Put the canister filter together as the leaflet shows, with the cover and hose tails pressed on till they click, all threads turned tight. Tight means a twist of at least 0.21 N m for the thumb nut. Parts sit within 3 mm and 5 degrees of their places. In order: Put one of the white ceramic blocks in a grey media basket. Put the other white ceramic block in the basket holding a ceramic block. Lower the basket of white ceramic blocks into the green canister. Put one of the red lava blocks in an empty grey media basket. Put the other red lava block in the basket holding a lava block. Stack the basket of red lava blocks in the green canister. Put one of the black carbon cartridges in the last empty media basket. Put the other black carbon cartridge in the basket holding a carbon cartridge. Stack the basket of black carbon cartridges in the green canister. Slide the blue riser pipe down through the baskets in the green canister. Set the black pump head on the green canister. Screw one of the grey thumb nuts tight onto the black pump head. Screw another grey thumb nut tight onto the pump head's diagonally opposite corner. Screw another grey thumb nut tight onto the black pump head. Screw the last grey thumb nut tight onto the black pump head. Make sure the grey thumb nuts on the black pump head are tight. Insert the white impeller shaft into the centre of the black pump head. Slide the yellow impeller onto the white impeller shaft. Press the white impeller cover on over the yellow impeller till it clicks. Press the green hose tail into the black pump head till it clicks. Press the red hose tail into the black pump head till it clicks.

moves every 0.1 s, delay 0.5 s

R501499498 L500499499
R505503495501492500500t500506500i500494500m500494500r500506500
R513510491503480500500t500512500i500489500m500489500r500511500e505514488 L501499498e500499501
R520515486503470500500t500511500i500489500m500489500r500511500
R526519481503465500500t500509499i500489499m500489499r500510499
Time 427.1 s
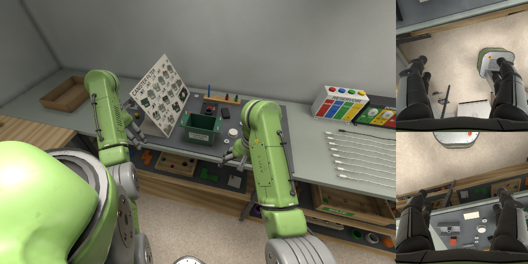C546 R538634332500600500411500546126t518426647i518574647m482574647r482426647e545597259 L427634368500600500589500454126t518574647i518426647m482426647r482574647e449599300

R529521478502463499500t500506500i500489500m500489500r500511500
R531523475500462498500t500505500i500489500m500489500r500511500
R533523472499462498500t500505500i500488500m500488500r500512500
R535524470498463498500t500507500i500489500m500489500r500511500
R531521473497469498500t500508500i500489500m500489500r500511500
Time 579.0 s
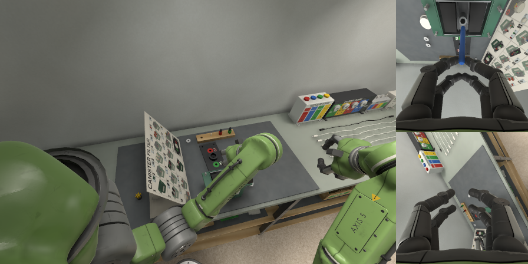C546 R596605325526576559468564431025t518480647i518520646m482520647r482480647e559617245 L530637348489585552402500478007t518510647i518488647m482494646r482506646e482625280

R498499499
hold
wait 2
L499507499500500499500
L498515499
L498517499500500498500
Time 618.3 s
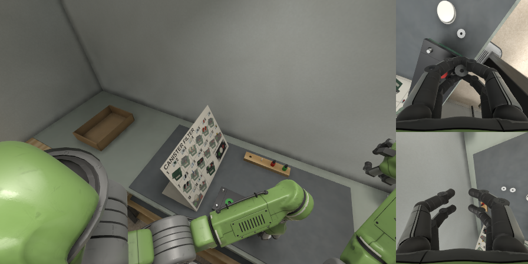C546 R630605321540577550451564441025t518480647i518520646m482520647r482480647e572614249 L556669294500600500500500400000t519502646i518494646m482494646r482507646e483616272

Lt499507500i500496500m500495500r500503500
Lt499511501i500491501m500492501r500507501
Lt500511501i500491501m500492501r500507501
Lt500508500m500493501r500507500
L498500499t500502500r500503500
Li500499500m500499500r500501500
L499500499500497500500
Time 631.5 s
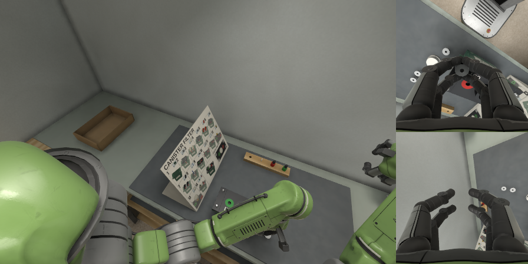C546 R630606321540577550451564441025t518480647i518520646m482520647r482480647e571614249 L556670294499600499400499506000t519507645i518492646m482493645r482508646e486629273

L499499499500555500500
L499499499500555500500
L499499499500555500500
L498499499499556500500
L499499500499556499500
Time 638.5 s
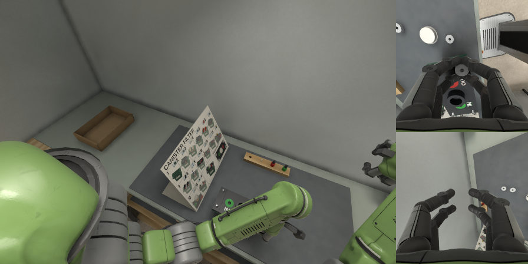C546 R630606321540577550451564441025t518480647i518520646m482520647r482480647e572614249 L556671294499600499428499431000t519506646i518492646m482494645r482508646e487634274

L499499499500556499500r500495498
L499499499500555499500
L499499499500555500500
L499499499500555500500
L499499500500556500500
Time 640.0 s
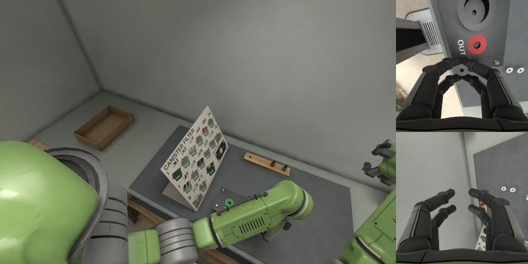C546 R630606321540577550451564441025t518480647i518520646m482520647r482480647e571614249 L556671294499600499571501571000t519505646i518492646m482494645r482507646e484622273

L499499499500556499500r500495498
L499499499500555499500
L499499499500555500500
L499499500500555500500e501495500
L499498499500550499500
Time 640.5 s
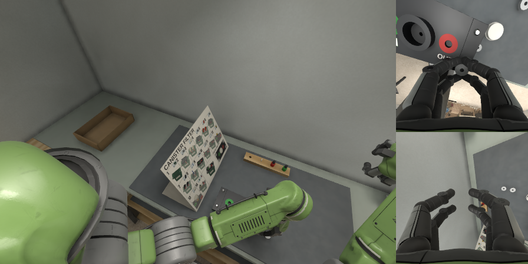C546 R630606321540577550451564441025t518480647i518520646m482520647r482480647e571614249 L556671294499600499597500475000t519505646i518492646m482494645r482507646e483618272

L499498499500543499500e500498500
L499499500500526500500i500505499m500503499r500496499
L499499500t500499499i500504499m500502499
hold
Lt500498499i500505498m500503499r500495498
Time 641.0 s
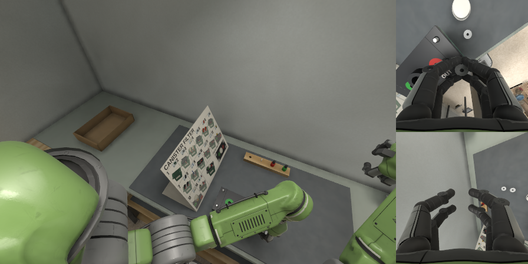C546 R630606321540577550451564441025t518480647i518520646m482520647r482480647e571614249 L556671294499600500529500404000t519505646i518492646m482494645r482507646e483614272

R498501500
R495510501496496499500 Lt500501500i500502499m500499500r500499499
R492522502491492499500 L499498499t500508501i500495500m500492501r500506500
R489536504487488499500 L499491499t500513501i500490500m500487501r500510500
R486546506484484499500 L499482500t499512500i500489500m500487501r500510500e502497501
R484552507483482499500 L497477502t499507500m500490501e502497501
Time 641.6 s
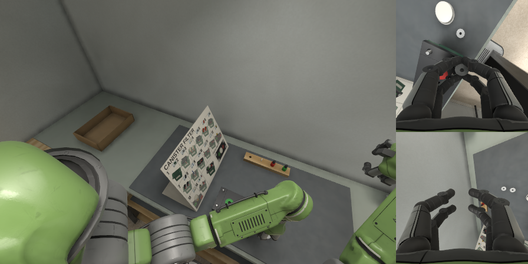C546 R630606321540577550451564441025t518480647i518520646m482520647r482480647e572614249 L556670294499600500499500400000t519505646i518492646m482494645r482508646e483613272

R484553507483480500500 L495475505500498500500t500502500i500497500m500496500e501497502
R484553507484479500500 L489478514501493500500m500499500e497498503
R484552507484478501500 L482482525503488500500m500501500e493500504
R484553507484478502500 L475481535504483499500e489501505
R484553507485477503500 L471478543505480498500e488499506
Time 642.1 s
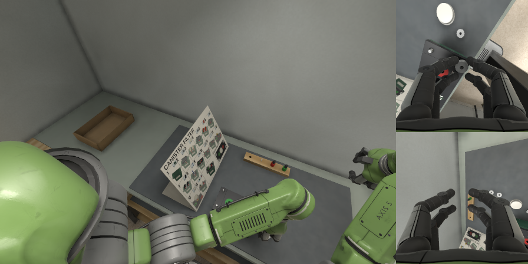C546 R626621322534585541464552422025t518480647i518520646m482520647r482480647e569617249 L556666294500600500499500400017t519517647i518484646m482484646r482516646e483612273

R484553507486476503500e501501506 L468477547505477498500e491501507
R484552507487475504500e503501513 L467476548505476497500
R485551506488475505500 L467477548505474497500
R486547505490476506500 L468477548505473496500
R489536505493481505500 L468476548505473495500
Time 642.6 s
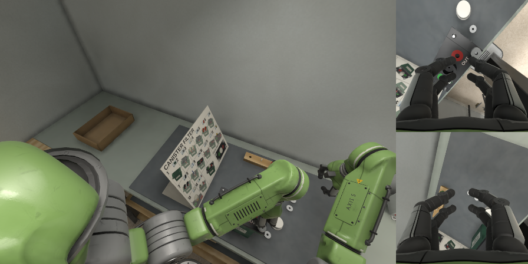C546 R617651326519595523500524403025t518480647i518520646m482520647r482480647e567620251 L549655305501600503515503401022t519519647i518481646m482481647r482519646e480612274

R492525503496487504500 L468476548505474495500
R495513501498493502500 L468476548504476495500
R498503499 L467476547504478495500
L467476547505480495500
L468476547505482496500
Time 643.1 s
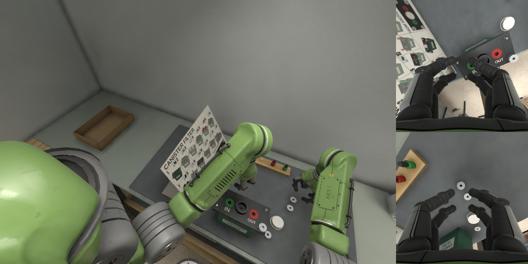C546 R609679329504600504543502410025t518480647i518520646m482520647r482480647e569620259 L533642331504599513558508419022t519519647i518481646m482481647r482519646e475610278

L468476547504484495500
L468476548504484495500
L469477547504484495500
L471478543504485495500
L476482534503488495500e495489524
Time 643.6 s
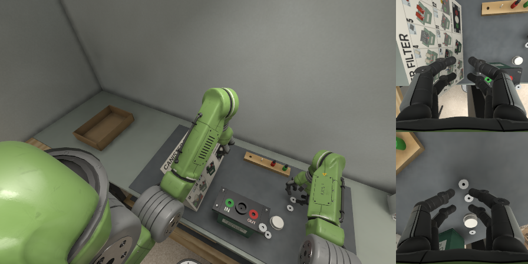C546 R607686330500600500554500416025t518480647i518520646m482520647r482480647e570619262 L516629357507597522587504452022t519519647i518481646m482481647r482519646e475607288

L483487523503492496500e495490515
L492493511502496498500
hold
hold
hold
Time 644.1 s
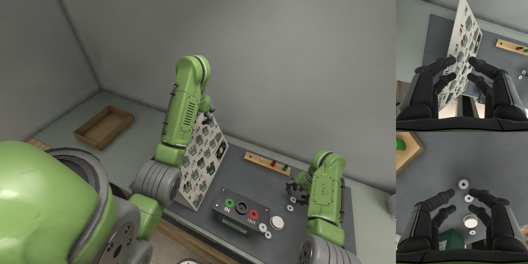C546 R607686330500600500554500416025t518480647i518520646m482520647r482480647e570619261 L499617383508595530598498480022t519519647i518481646m482481647r482519646e473601304

hold
hold
hold
R500500499 L500499497
hold
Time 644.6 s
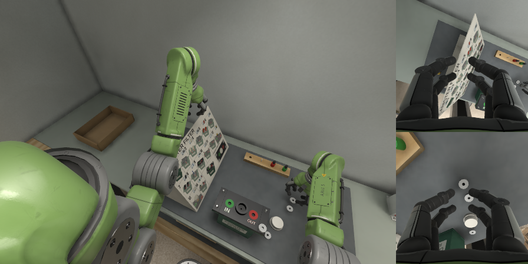C546 R607687330500600500554500416025t518480647i518520646m482520647r482480647e570620262 L495615390510594532599494487022t519519647i518481646m482481647r482519646e472599308

hold
R500499499
hold
R502505500e502507503
R506517501e505507505
R508523501
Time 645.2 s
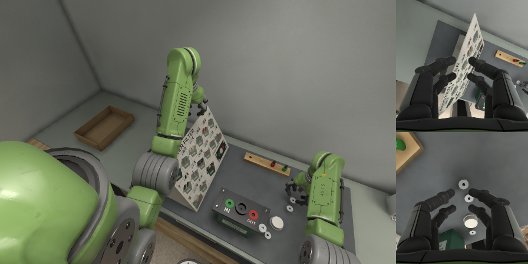C546 R607687330500600500554500416025t518480647i518520646m482520647r482480647e571620262 L495615389510594532599494487022t519519647i518481646m482481647r482519646e472599307

R507521501
R504520500
R502517500
R500515499
R500514499
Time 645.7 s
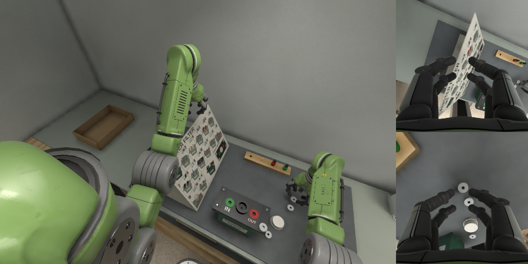C546 R609690330500600500554500416025t518480647i518520646m482520647r482480647e572620263 L495612389510594533599494487022t519519647i518481646m482481647r482519646e472598308

R500510499
R500504499
hold
hold
hold
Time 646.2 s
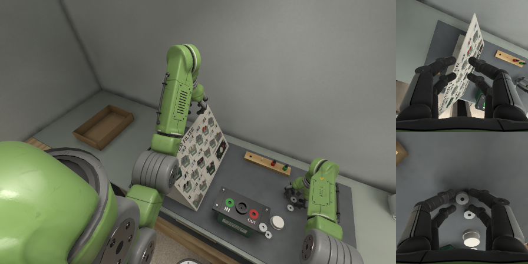C546 R611700331500600500554500416025t518480647i518520646m482520647r482480647e573621265 L495613389510594533599494487022t519519647i518481646m482481647r482519646e472598308

R499499499500499500500
Rt500505500i500495500m500494500r500505500
hold
Rt500505500i500495500m500494500r500505500
Rt500505500i500495500m500494499r500505500
Rt500505500i500495500m500494500r500505500
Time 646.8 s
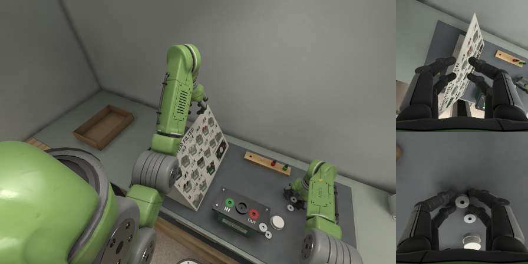C546 R611702331500600500554500416025t518480647i518520646m482520647r482480647e574622265 L495613389510594532599494487022t519519647i518481646m482481647r482519646e472598308

Rt500505500i500495500m500494500r500505500
Rt500505500i500495500m500495500r500505500
Rt500505500i500495500m500494500r500505500
Rt500500499i500499500m500499500r500505500
Rt500502499i500496498m500495498r500504498
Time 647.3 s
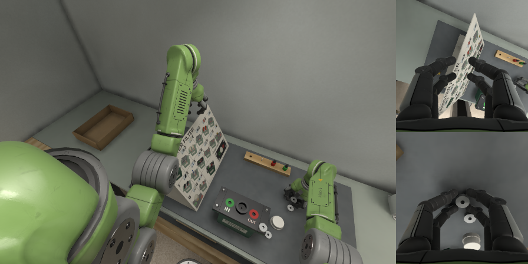C546 R611702331500600500555500416013t518486647i518515647m482514647r482485647e574621265 L495613389510594532599494487022t519519647i518481646m482481647r482519646e472598308

Rt500504498i500493497m500493497r500505497
Ri500494497
Ri500495498m500494497r500505498
Ri500495498
hold
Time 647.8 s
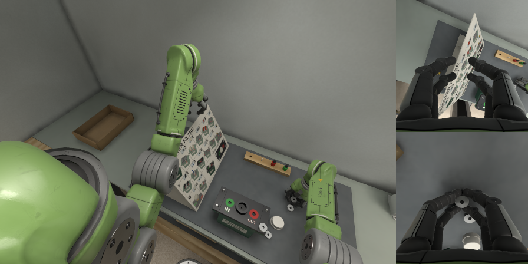C546 R611702331500600500555500416001t518492647i518509647m482507647r482491647e574621265 L495613389510594532599494487022t519519647i518481646m482481647r482519646e472598308

hold
R500491499
R500482500
R500473500
R499467499
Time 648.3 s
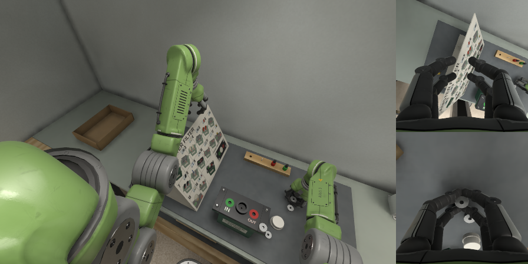C546 R611702331500600500555500416000t519493646i518507646m482505646r482492646e574621265 L495613389510594532599494487022t519519647i518481646m482481647r482519646e472598308

R496465498
R490467496500501501500
R477470493499502501500
R465472492499503502500
R456471492499504502500
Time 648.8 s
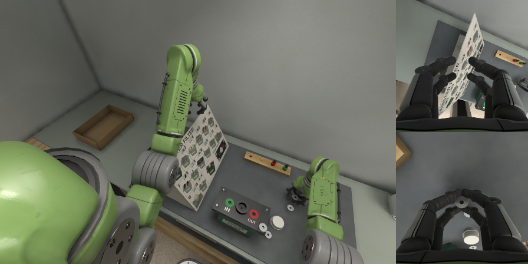C546 R611696331500600500555500416000t519493646i518507646m482505646r482492646e573620264 L495613389510594532599494487022t519519647i518481646m482481647r482519646e472598308

R451468493499503502500
R448469495499501502500
R446471497499499502500
R445474497499493502500
R444476497500487501500
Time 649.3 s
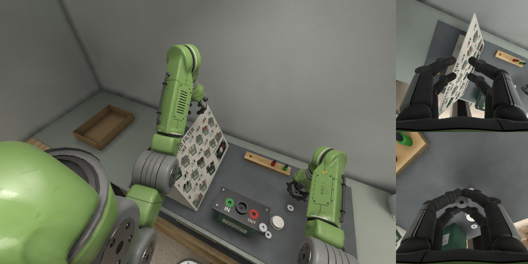C546 R601678329499600500552501415000t519493646i518507646m482505646r482492646e568618259 L495613389509594532599494487022t519519647i518481646m482481647r482519646e472598308

R442481495500484501500
R440485493500482501500
R439491492500482500500
R439496492500482499500
R441502493500482499500
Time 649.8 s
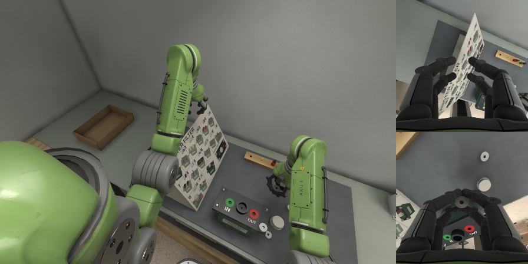C546 R574662327497600500554502416000t519493646i518507646m482505646r482492646e557616254 L495613390510594532599494487022t519519647i518481646m482481647r482519646e472598308

R446506494500483499500
R457508495500486499500
R470507497500490500500
R485503498
R496501498
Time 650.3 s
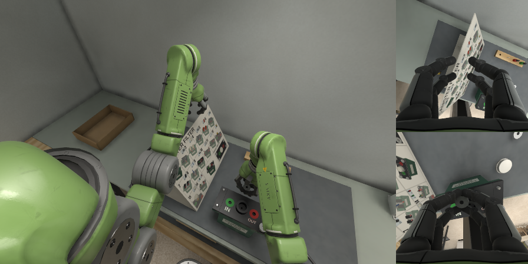C546 R542656324498600500578501437000t519493646i518507646m482505646r482492646e547613250 L495613390510594532599494487022t519519647i518481646m482481647r482519646e472598308

R501500498501500500500
hold
R500499499
R501500501
R505503507
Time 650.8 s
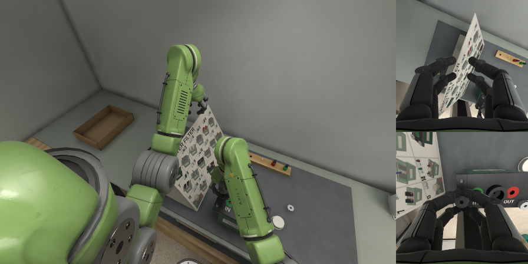C546 R522659323501600499589499455000t519493646i518507646m482505646r482492646e541614250 L495613390510594532599494487022t519519647i518481646m482481647r482519646e473598308

R509507514500500501500
R509509514
R508510510
R504509505
R501508500
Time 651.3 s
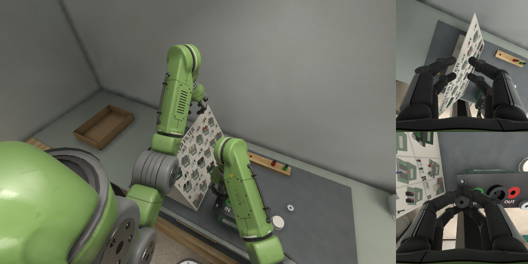C546 R522659323501600500589499455000t519493646i518507646m482505646r482492646e540614250 L495613390510594532599494487022t519519647i518481646m482481647r482519646e472598308

R500504498
R500501498
hold
hold
hold
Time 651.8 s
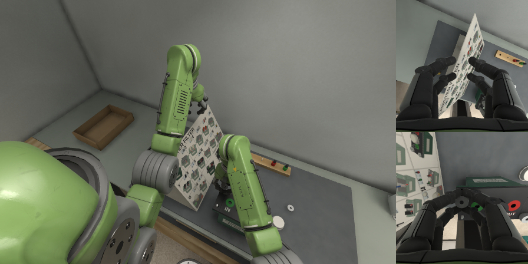C547 R526664329500600499589500455000t519493646i518507646m482505646r482492646e541616255 L495613389510594532599494487022t519519647i518481646m482481647r482519646e472598308

hold
R501499498
hold
R501499498
hold
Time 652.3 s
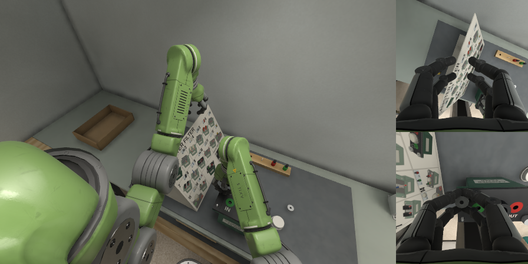C546 R526666329500600500590500455000t519493646i518507646m482505646r482492646e541617255 L495613390510594532599494487022t519519647i518481646m482481647r482519646e472598308

hold
R500502499
R500504499
R500505498
R500505498500502499500
R500504498500511499500
R501501499500523500500
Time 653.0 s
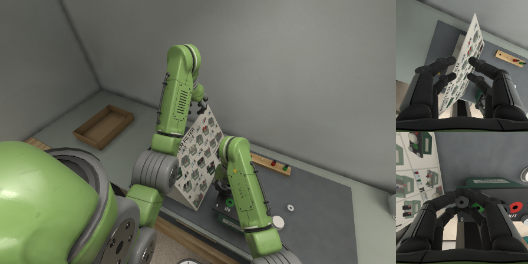C546 R526666329500600500589500455000t519493646i518507646m482505646r482492646e541617255 L495613390510594532599494487022t519519647i518481646m482481647r482519646e472598308

R501500499500537500500
R501500499500549500500
R501499499500553500500
R501499499500554500500
R501500499500555499500
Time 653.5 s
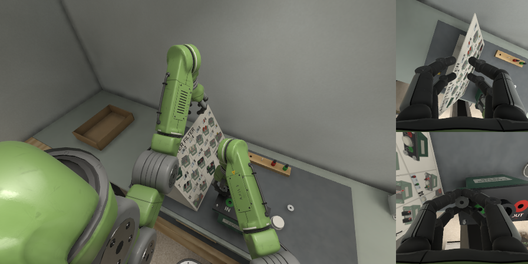C546 R526668329501600500584499445000t519493646i518507645m482506646r482493646e541618255 L495613390510594532599494487022t519519647i518481646m482481647r482519646e472598308

R501500499501555499500
R501499499501554500500t500504499r500505498
R501499499500554500500
R501500499500554500500
R501500499500554500500m500493497
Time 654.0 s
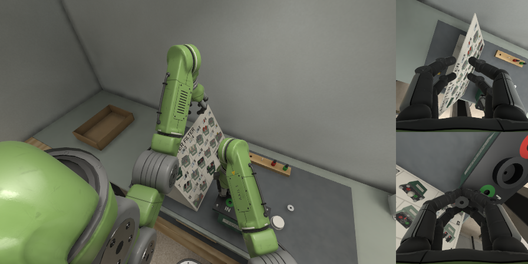C546 R526668329500600499507499400000t519493646i518506645m482506646r482493646e541622255 L495613390510594532599494487022t519519647i518481646m482481647r482519646e473598308

R501499498500555500500i500495498
R501499498500555500500
R501500499500554500500
R501499499500554500500e500502503
R501499498500554500500
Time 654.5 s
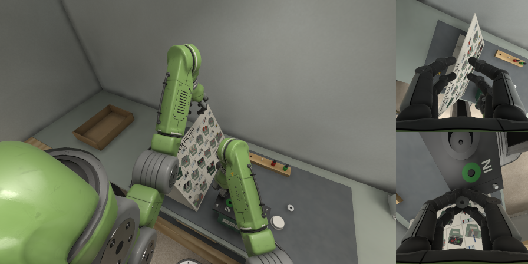C546 R526668329500600500419500441000t519494646i518507646m482506646r482493646e541626256 L495613390510594532599494487022t519519647i518481646m482481647r482519646e473598308

R501500498500554500500r500505498
R501499499500555500500
R501499499500555499500
R501499498500554499500
R501499498500554500500
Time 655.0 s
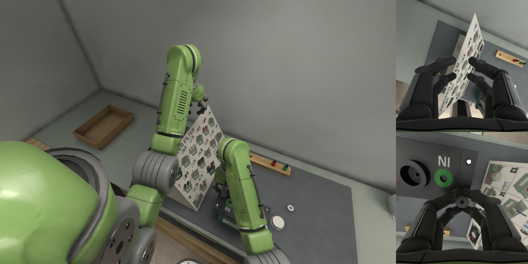C546 R526668329500600500408500538000t519494646i518507646m482506646r482494646e541630257 L495613389510594532599494487022t519519647i518481646m482481647r482519646e473598308

R501499499501554500500
R501499499501552500500
R501499498500543500500
R501499498500531500500
R501499499500517500500
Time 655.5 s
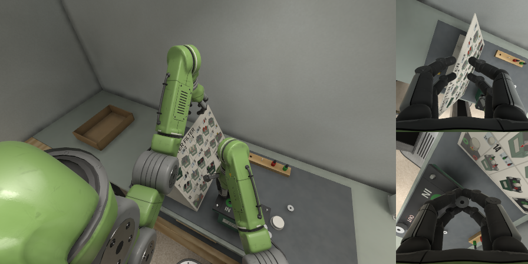C546 R526669329501600499484501599000t519494646i518507646m482506646r482494646e540632258 L495613389510594532599494487022t519519647i518481646m482481647r482519646e473598308

hold
R501499498
hold
hold
Rt499501499i500498499m500497499r500502499
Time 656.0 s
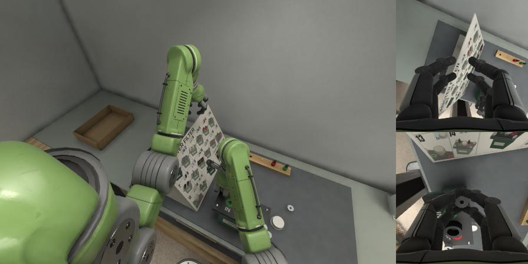C546 R526669329500600499558500582000t519493646i518506646m482506646r482493646e540633259 L495613389510594532599494487022t519519647i518481646m482481647r482519646e473598308

Rt499496500i500504500m500504500r500496500
Rt499493500i500508501m500508500r500493501
Rt500492500i500508501m500509500r500493501
Rt500494500i500508501
Rt500498500i500504500m500503500
Ri500501500
R500499499500499500500i500499500
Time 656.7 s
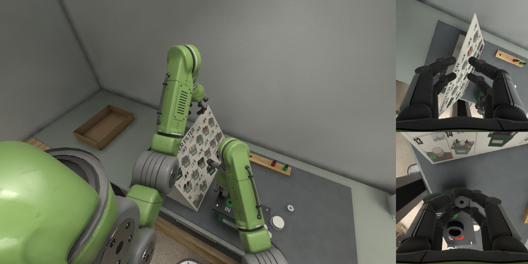C546 R526669329500600499559500581000t518491646i518508645m482508646r482492646e540633259 L495613389510594532599494487022t519519647i518481646m482481647r482519646e473598308

R500499499500489500500
R500499499500476500500
R500500498500462500500
R500500498500452500500
R501500498500447501500
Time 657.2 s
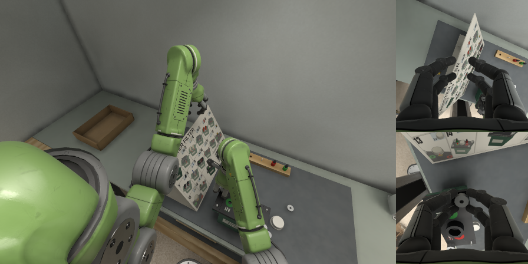C546 R526669329500600499559500581015t518485646i518516646m482515646r482486647e540633259 L495613389510594532599494487022t519519647i518481646m482481647r482519646e472598308

R501499499500446501500
R500500499500446500500
R500500499500446500500
R500499498500445500500
R501499498500446501500
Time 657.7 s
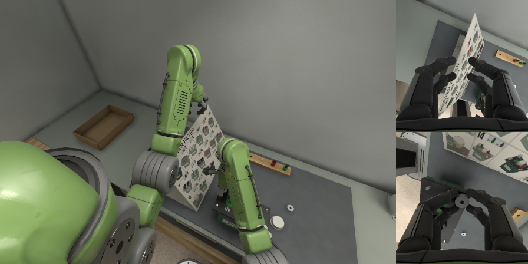C546 R526669329501600499500501600014t518485646i518515646m482515646r482486647e540632258 L495613389510594532599494487022t519519647i518481646m482481647r482519646e472598308

R501499499500446501500
R501499499500446500500
R500499499500446500500
R500500498500445500500
R500499498500445500500
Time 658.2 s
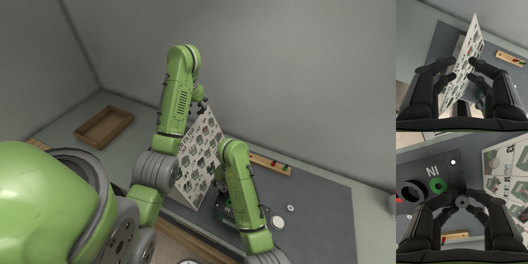C546 R526669329501600499415501552014t518485646i518515646m482515646r482486647e540629257 L495613389510594532599494487022t519519647i518481646m482481647r482519646e472598308

R500499498500446501500
R501499499500446501500
R501500499500446500500
R500499499501446500500
R500499498500446501500
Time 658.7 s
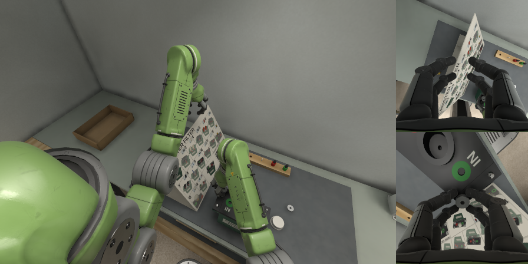C546 R526669329501600499411500454014t518485646i518515646m482515646r482486647e541626256 L495613390510594532599494487022t519519647i518481646m482481647r482519646e472598308

R500500498500446500500
R501499499501445500500
R501499498500445500500
R501499498500446500500
R500499499500446501500
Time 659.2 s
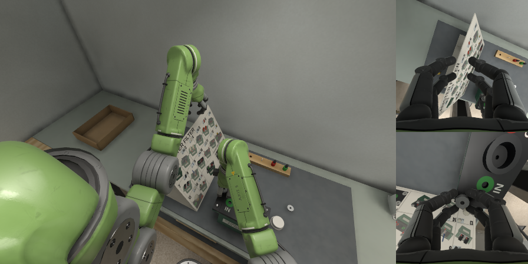C546 R526669329500600499492499400014t518485646i518515646m482515646r482486647e541622255 L495613390510594532599494487022t519519647i518481646m482481647r482519646e472598308

R500500499500446501500
R501499499500446500500
R500499498500447500500
R500500498500457500500
R500500498500469500500t500502500i500498500m500498500r500503499
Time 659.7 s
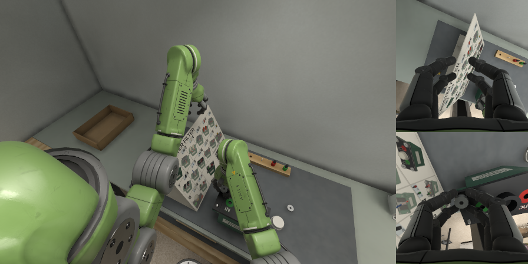C546 R526669329501600499581499441014t518485646i518515646m482515646r482486647e541617254 L495613390510594532599494487022t519519647i518481646m482481647r482519646e472598308

R500499499500482501500t500505500i500495500m500496500r500506499
R501499499500493500500r500505500
Rt500505500i500495500m500496500r500504500
R501499499500500500500t500505500i500495500m500496500r500504500
Rt500505500i500495500m500496500r500505500
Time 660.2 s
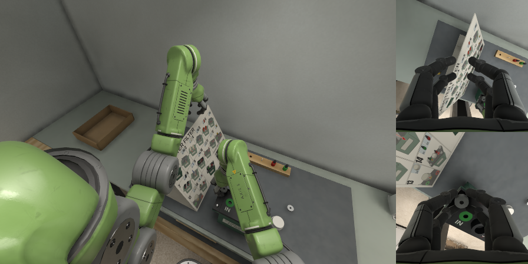C546 R526669329501600499596500527014t518485646i518515646m482515646r482486647e541613254 L495613390510594532599494487022t519519647i518481646m482481647r482519646e472598308

Rt500505500i500495500m500496500
R501500498501502500500m500496501
R501500498501511500500t500503499i500497499m500499500r500503499
R500500499500523500500t500505498i500494498m500496499r500506498
R501500499500538500500m500496498r500506498
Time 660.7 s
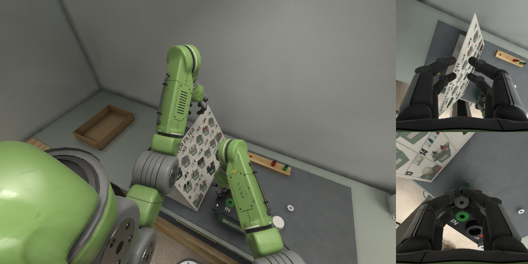C546 R526669329500600499593500538001t518491647i518508647m482510646r482492647e541613254 L495613390510594532599494487022t519519647i518481646m482481647r482519646e473598308

R501499498500549500500
R501499498500553500500i500495498
R501500499500554500500
R500500499500554500500
R501499499500555499500
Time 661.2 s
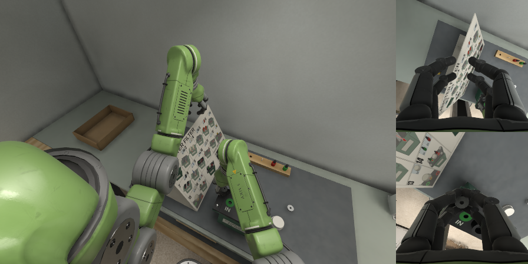C546 R526669329500600499599500514000t519493647i518506647m482508647r482494647e541614254 L495613390510594532599494487022t519519647i518481646m482481647r482519646e473598308

R501499499500555499500
R501500499500555500500
R501500499501554500500
R501499498500554499500
R501499498500554500500
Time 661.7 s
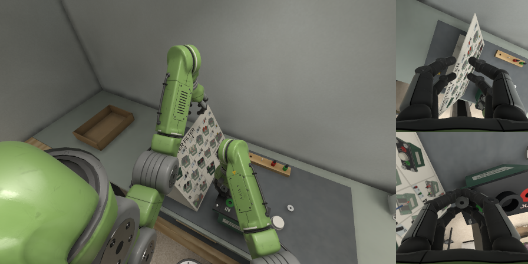C546 R526669329500600499565499424000t519493648i518506647m482508647r482495647e541618255 L495613390510594532599494487022t519519647i518481646m482481647r482519646e473598308

R501499499500555500500
R501499498500555500500
R501499498500554499500
R501499498500554499500
R501499498500555500500
